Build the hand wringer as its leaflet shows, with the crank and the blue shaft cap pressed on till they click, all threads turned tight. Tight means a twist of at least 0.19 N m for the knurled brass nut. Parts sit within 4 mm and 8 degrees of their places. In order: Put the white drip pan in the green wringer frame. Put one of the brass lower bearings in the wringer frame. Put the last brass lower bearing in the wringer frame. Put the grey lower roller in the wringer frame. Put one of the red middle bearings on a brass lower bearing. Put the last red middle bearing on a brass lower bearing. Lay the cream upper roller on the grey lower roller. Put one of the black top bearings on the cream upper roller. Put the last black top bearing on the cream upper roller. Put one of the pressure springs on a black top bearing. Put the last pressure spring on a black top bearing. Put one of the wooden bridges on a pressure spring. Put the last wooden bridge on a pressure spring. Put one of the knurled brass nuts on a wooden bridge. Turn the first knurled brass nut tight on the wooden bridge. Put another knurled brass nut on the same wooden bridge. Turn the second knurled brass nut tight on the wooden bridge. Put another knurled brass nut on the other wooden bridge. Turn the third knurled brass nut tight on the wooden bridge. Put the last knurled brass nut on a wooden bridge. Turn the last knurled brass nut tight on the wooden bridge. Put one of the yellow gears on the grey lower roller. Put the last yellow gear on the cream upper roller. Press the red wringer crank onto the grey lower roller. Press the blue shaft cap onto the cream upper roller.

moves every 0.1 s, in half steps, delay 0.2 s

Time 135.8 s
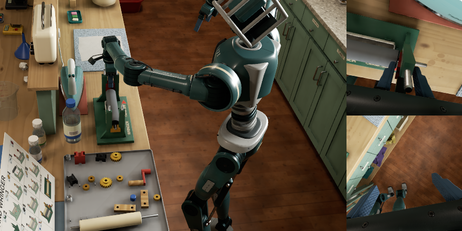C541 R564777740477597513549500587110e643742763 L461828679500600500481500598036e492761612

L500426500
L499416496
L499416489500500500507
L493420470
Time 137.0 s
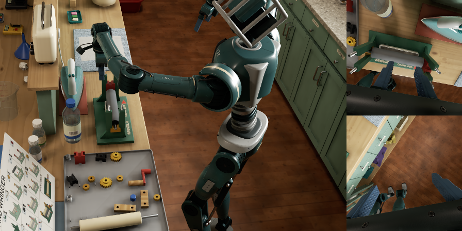C541 R564777740477597513549500587110e643742763 L454796646500600502481498598043e490746582

L476502380e527502416
L475502381e528506425
L475504381
L475512388
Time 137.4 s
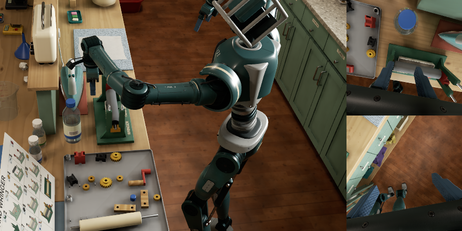C541 R564777740477597513549500587110e643742763 L448796620500600502481498598043e495747562

L477524395500498500500
L483552414
L485578433
L488600449
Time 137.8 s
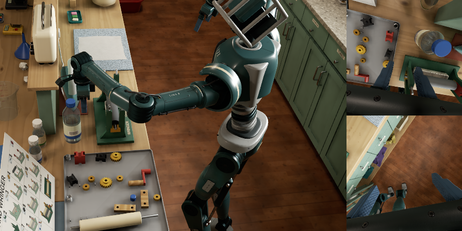C541 R564777740477597513549500587110e643742763 L443800596500600502480498598043e501750549

L489610458
L492610461
L493602464
L495578473
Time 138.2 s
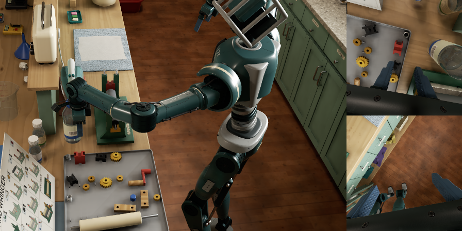C541 R564777740477597513549500587110e643742763 L441822585500600501480499598043e504757544

L494548485e496506505
L498522493
hold
hold
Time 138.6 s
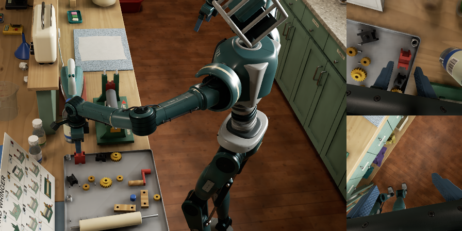C541 R564777740477597513549500587110e643742763 L440837579500600501480499598043e504761544

hold
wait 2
L501508503
L501518503
L503530503499498497500
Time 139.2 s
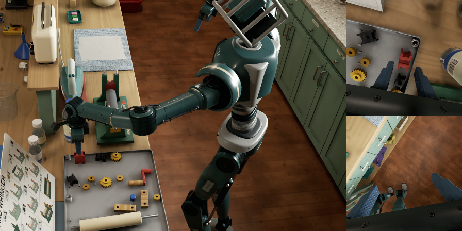C541 R564777740477597513549500587110e643742763 L440837579500600501480499598043e504761544

L503538503
L501538503
L502532501
L502520501
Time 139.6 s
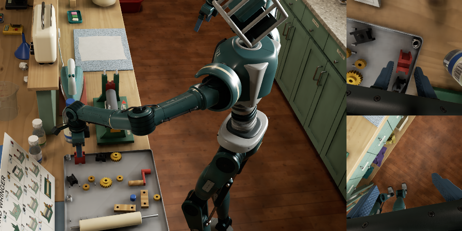C541 R564777740477597513549500587110e643742763 L440843580501600501479500598043e503763546

L500512500
hold
hold
L500500500500500500475
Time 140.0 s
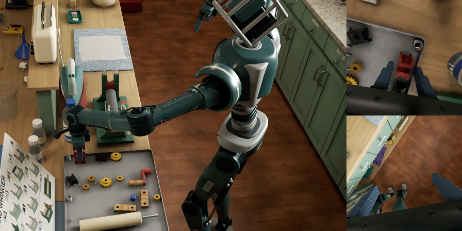C541 R564777740477597513549500587110e643742763 L440848580501600501479500598043e502764547

hold
hold
hold
hold
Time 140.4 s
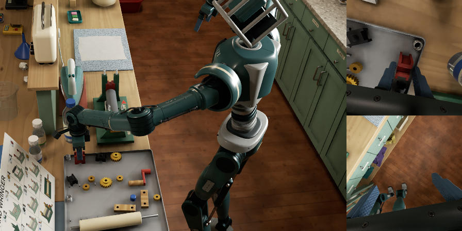C541 R564777740477597513549500587110e643742763 L440848580501600501479500598030e502764547

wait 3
L500492500
L500482500
L503460503
L508438509
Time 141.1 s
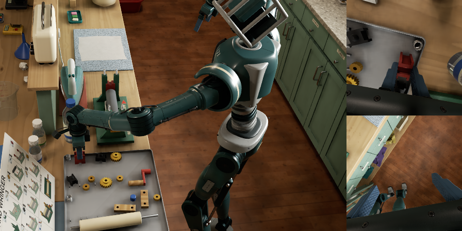C541 R564777740477597513549500587110e643742763 L440847580501600501479500598026e502764547

L517418519499502502500
L528406529
L536400538
L538400543
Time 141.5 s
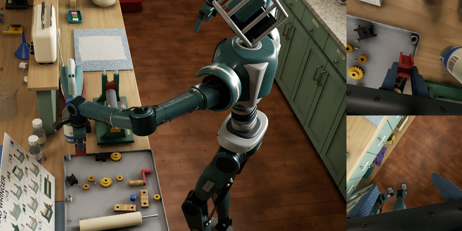C541 R564777740477597513549500587110e643742763 L442835582500600501480499598026e504760543

L540400543498500499500
L541400546e499472504
L543404548e495470509
L546412552
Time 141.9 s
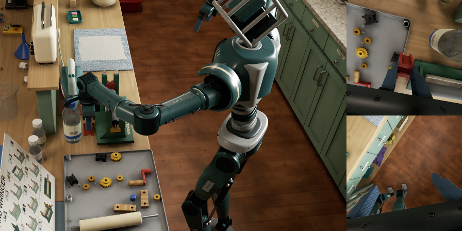C541 R564777740477597513549500587110e643742763 L450813591500600500480500598026e506756540

L553434561
L561460570498502499500
L562486572
L556506564500500500500
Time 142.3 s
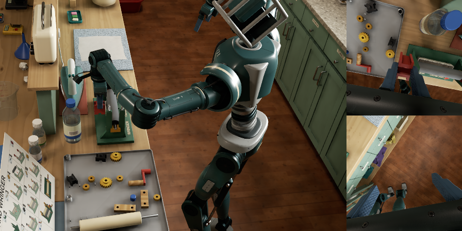C541 R564777740477597513549500587110e643742763 L460795603500600500480500598026e505750543

L540518543
L523518525
L509512510
hold
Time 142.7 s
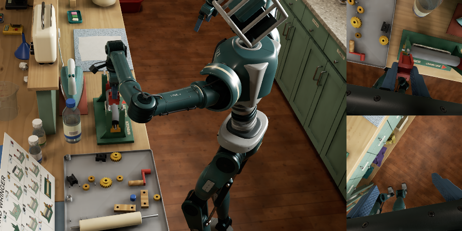C541 R564777740477597513549500587110e643742763 L472794616499600499481501598026e502749548

L500500500
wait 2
L498504499
L498508499501500498500
L498518499
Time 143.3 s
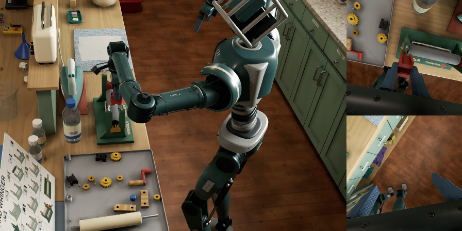C541 R564777740477597513549500587110e643742763 L473796618500600500481500598026e501750548

L497528501503500499500e500504500
L497534501e501506498
L498536499e500506500
L501536498
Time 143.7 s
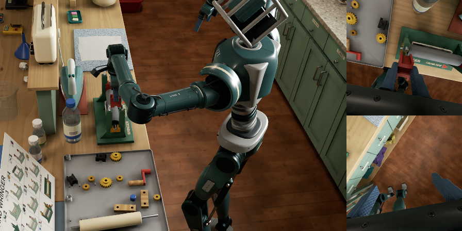C541 R564777740477597513549500587110e643742763 L473800618501600501481500598026e501750548

L500536500
L500542500
L500548500
L500552500
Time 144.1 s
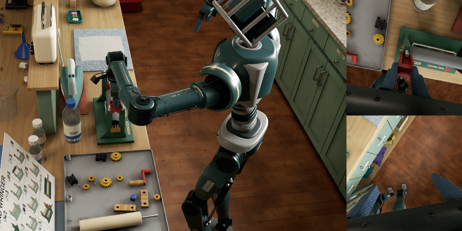C541 R564777740477597513549500587110e643742763 L473808617501600501481499598026e502752547

L500550500
L500538500501500498500
L500524500
L500512500
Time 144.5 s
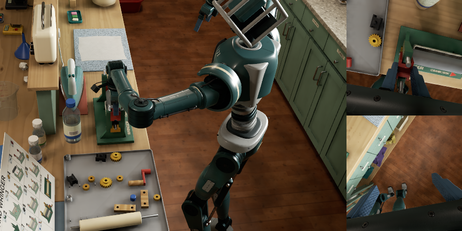C541 R564777740477597513549500587110e643742763 L473819617501600501481499598026e501756547

hold
hold
hold
L500502500
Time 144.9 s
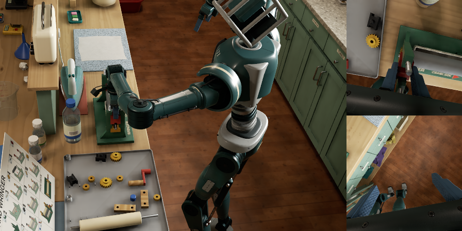C541 R564777740477597513549500587110e643742763 L473822617502600501481499598026e501757548

L500504500
L500508500
L500510500
L500510500
L499510502
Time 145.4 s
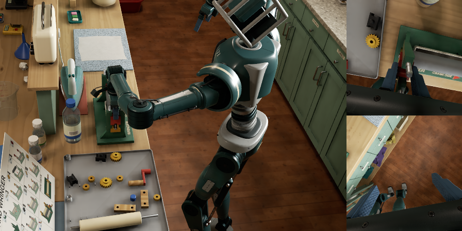C541 R564777740477597513549500587110e643742763 L473823617502600501481500598026e501757548

L499510502
L500510500
L500510500
L500512500
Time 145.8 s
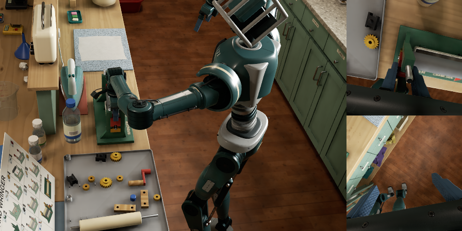C541 R564777740477597513549500587110e643742763 L473826617502600501481499598026e501758548

L500510500
L500508500
L500506500
hold
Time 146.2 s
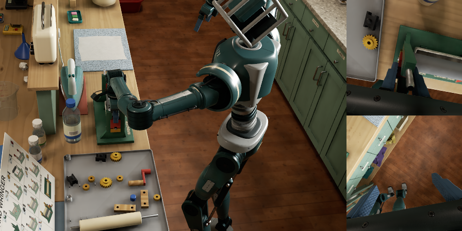C541 R564777740477597513549500587110e643742763 L473828617502600501481500598026e501758548

hold
hold
hold
L500500500500500500510
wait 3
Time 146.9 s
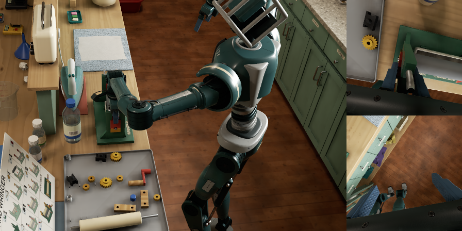C541 R564777740477597513549500587110e643742763 L473828617501600501481499598027e501759548

L500494500
L500482500
L500460500
L500438500
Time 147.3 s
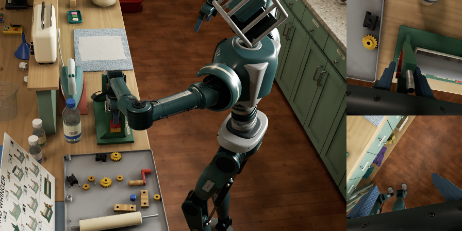C541 R564777740477597513549500587110e643742763 L473828617502600501481500598036e501759548

L501424498e503474499
L501416496497500501500e503470497
L501418484497500501525e507476492
L503424461496498499500e519480475
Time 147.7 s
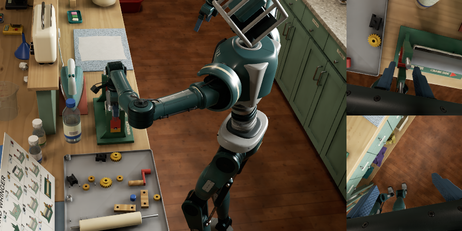C541 R564777740477597513549500587110e643742763 L473816617501600501481499598036e501755547

L504438434494498498500
L507452407492500497500
L508472391492498499500
L508498384492498499500
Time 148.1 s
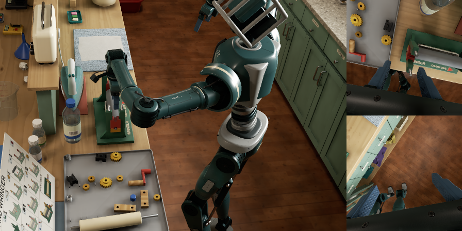C541 R564778740477597513549500587110e643742763 L473800609501600498480502598059e505751542

L508520384492498497500
L507534386491498497500
L507544388490498499500
L507548388490498499500
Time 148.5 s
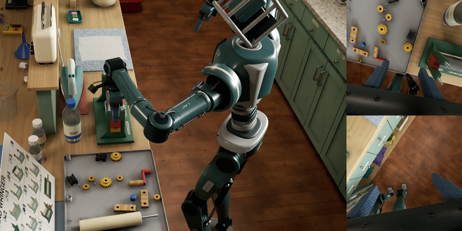C541 R564777740477597513549500587110e643742763 L475798585503600494479507597061e518755529

L507548388492498499500
L506548390492498499500
L506548390492498499500
L507546388492498499500e550512483
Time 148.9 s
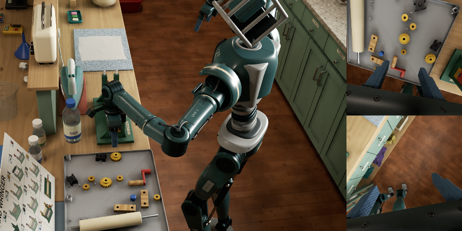C541 R564777740477597513549500587110e643742763 L476808560504599487478513597061e533759520

L507548388492498499500e548512485
L506548390492500499500e537506490
L507546393492500499500e532506492
L505544398492498499500
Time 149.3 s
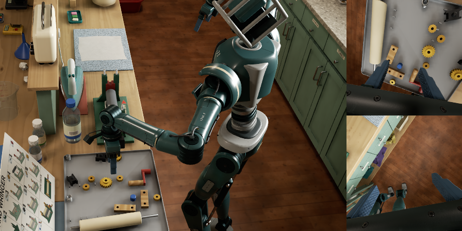C541 R564777740477597513549500587110e643742763 L478818536505598481476519595061e544761515

L504538415494498500500
L504526440496500501500
L501512466496500501500
L500504487
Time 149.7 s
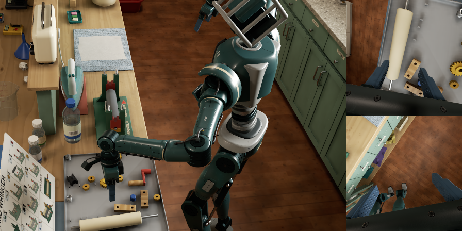C541 R564777740477597513549500587110e643742763 L480828514506597476476525594061e550762514

hold
hold
hold
hold
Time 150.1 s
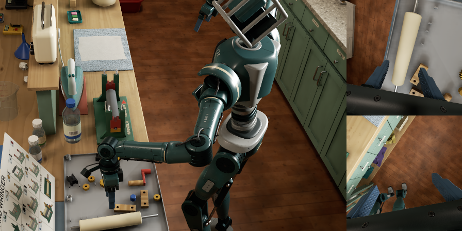C541 R564777740477597513549500587110e643742763 L480829509506596474476527593061e550761514

L501510498
L501520496
L503536492503498499500
L504548489e493504502
L505556487e490510503
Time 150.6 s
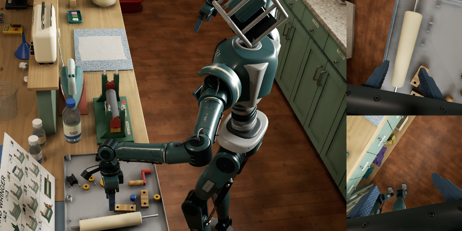C541 R564777740477597513549500587110e643742763 L480832509506596474476527593061e550761514

L504554489
L504552489502500501500
L506548489
L503538491
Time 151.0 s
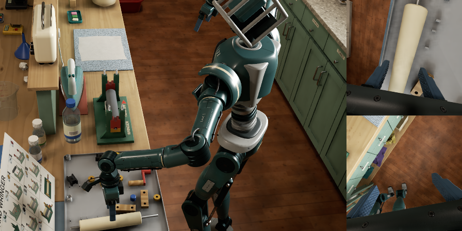C541 R564777740477597513549500587110e643742763 L481844506507597475476526593061e548762514

L503532492500500500500
L502522494
L501510498
L500504500
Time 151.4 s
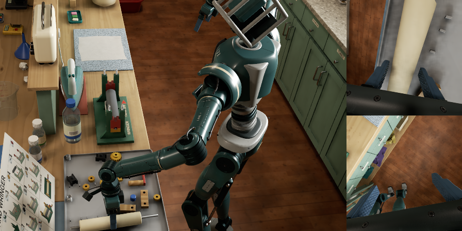C541 R564777740477597513549500587110e643742763 L482852503507597475475526593061e544762515

hold
hold
L500500500500500500472
hold
hold
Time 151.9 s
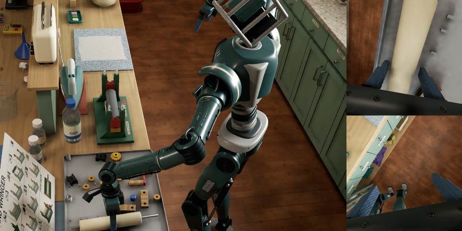C541 R564777740477597513549500587110e643742763 L482853503507597475475526593061e543762516

hold
hold
hold
hold
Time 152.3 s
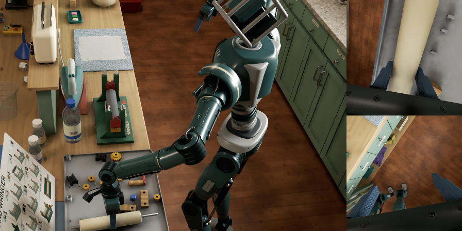C541 R564777740477597513549500587110e643742763 L482853503507597475475526593045e544762516

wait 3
L499500502
hold
hold
L499492502
L499480502
L499456510500496500500
L497436527499492502500e528502493
L494422553500484506500e525508494
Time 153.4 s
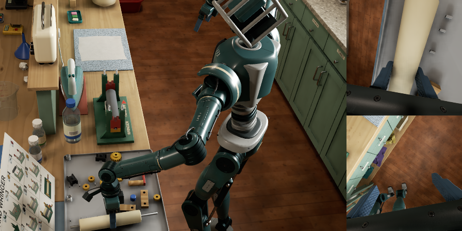C541 R563777740477597513549500587110e643742763 L482852504507597476475525594045e544762515

L492420578502478507500
L490424596502472507500
L489430606504470508500
L488430610503470510500
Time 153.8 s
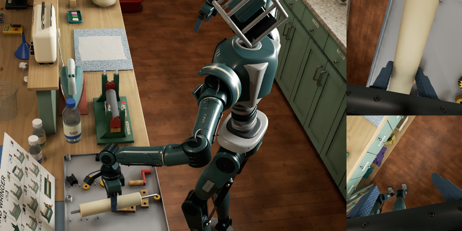C541 R564777740477597513549500587110e643742763 L481837514506597477464523590045e549762514

L488430610504468508500e463500510
L488430608504468508500e455500514
L488430608504468508500e447496520
L490430609504468508500
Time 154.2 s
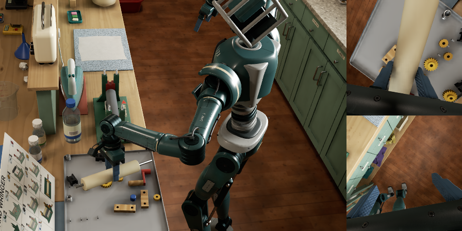C541 R564777740477597513549500587110e643742763 L478823537505598481443519580045e543762516

L490430609504470506500
L488430610504470506500
L487432612504468506500
L487442612504468506500
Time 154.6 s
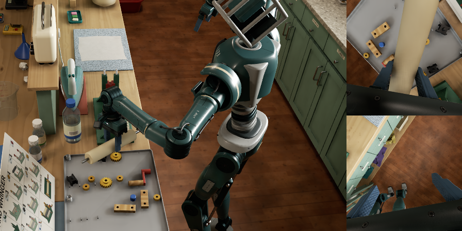C541 R564777740477597513549500587110e643742763 L476808561504599485425513564045e531759520

L488452614504468506500
L488468621504470506500
L487484624506470506500
L486494626507468504500e437470580
